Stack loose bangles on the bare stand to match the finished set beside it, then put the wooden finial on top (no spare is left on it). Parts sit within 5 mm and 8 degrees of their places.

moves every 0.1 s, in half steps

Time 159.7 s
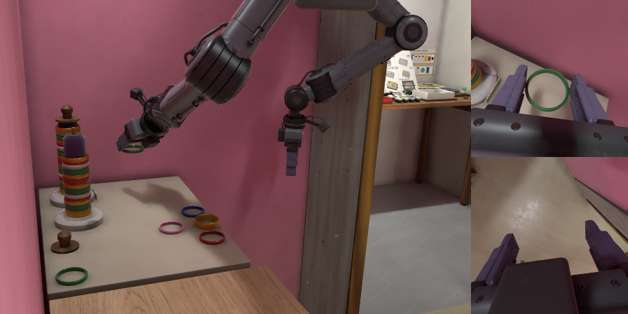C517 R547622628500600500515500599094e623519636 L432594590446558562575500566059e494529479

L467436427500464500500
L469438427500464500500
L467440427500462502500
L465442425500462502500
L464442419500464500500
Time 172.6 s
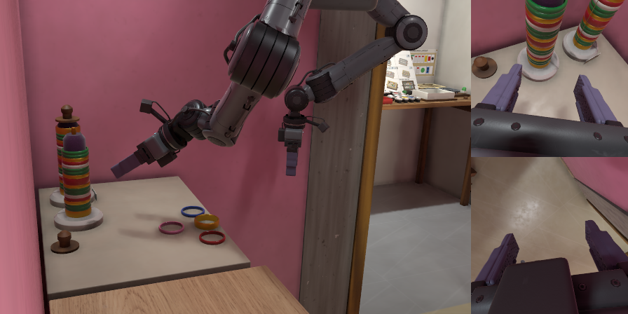C517 R547622628500600500515500599094e623519636 L441595536421558520524500597072e512522455

L591540503500512502500
L591540503500512502500
L591540505500512500500
L591542505500512500500
L591542505500510500500
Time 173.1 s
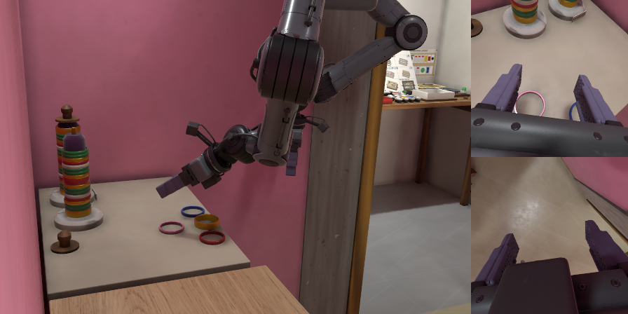C517 R547622628500600500515500599094e623519636 L467606537423557529535500594072e523525455

L589540505500508500500
L587538506500508500500
L573532503500506500500
L548520501
L526512501
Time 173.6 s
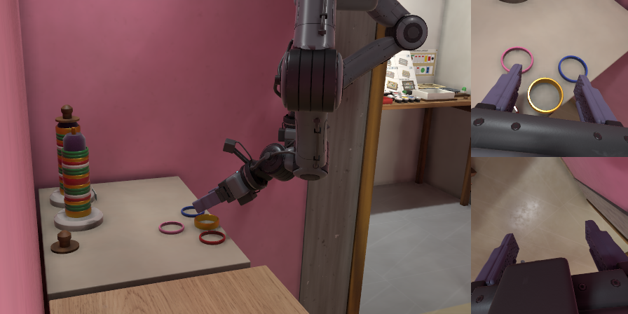C517 R547622628500600500515500599094e623519636 L486614538425557533540500592072e532529458

hold
hold
hold
hold
L496510502
L492522503
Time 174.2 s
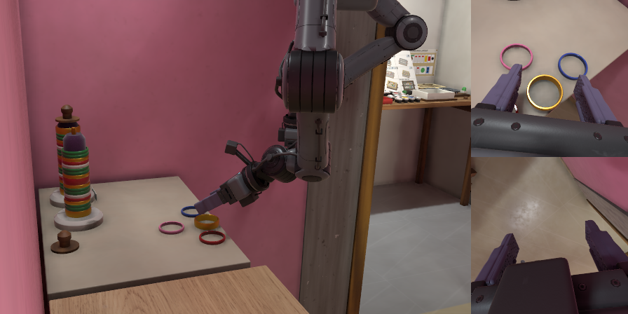C517 R547622628500600500515500599094e623519636 L486616539425557533540500592072e532530459

L490534503e490512517
L492542503
L494536503
L500524502
L502512500
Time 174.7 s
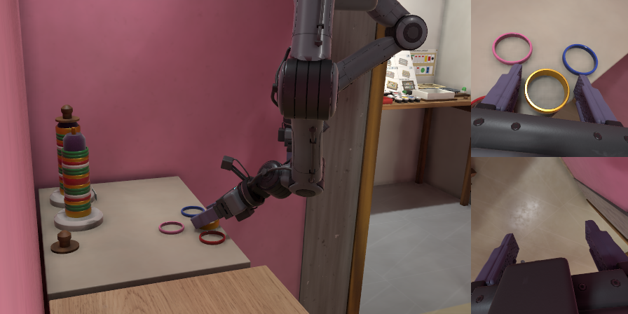C517 R547622628500600500515500599094e623519636 L485625540425557533540500592072e532534464

hold
hold
L500500500500502500482
hold
hold
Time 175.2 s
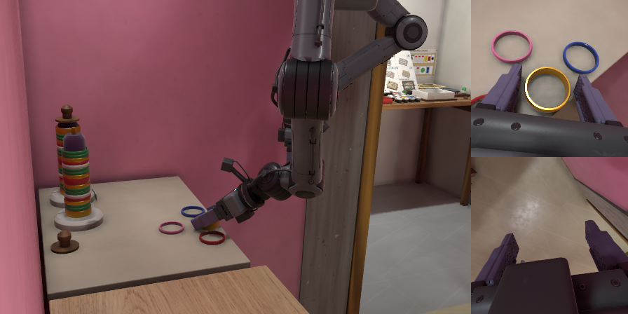C517 R547622628500600500515500599094e623519636 L485625539425557533541500591072e531534464

hold
hold
hold
L500498500
L498484500
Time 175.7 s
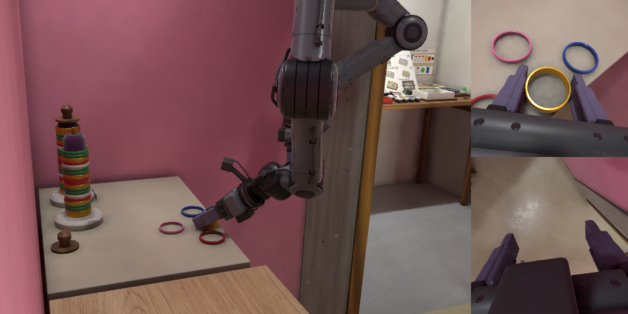C517 R547622628500600500515500599094e623519636 L485625539425557533541500591057e531534464

L494466499
L476444498500498500500
L456426498500496500500
L438420498500494500500
L428420499500492500500
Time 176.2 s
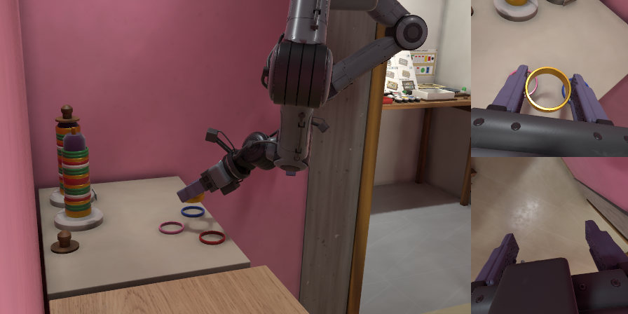C517 R547622628500600500515500599094e623519636 L474607539424558530537500593057e527527456

L426422501500490500500
L424422499502490500500
L419424498500490502500
L417428498500490502500e461478492
L418430500500490500500
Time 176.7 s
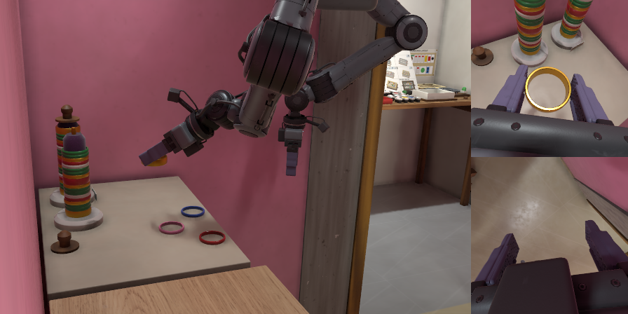C517 R547622628500600500515500599094e623519636 L451585539421557523528500596057e518520452

L415430498500490500500
L413434496500490500500
L411436498500490500500
L409438499500490500500
L407446499500492500500
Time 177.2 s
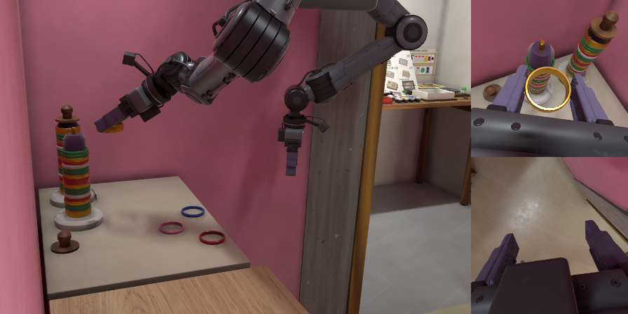C517 R547622628500600500515500599094e623519636 L426567538419557515518500598057e507515452

L409462497500494500500
L417480498502496500500
L440502500
L462514500500498500500
L484512500
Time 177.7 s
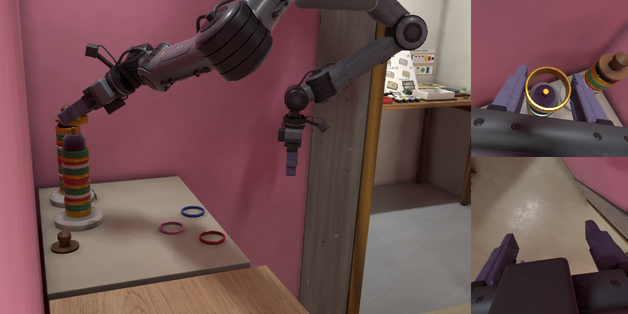C517 R547622628500600500515500599094e623519636 L409565538419557512515500599057e501515456

L496504500
hold
hold
L500516500
L500532500
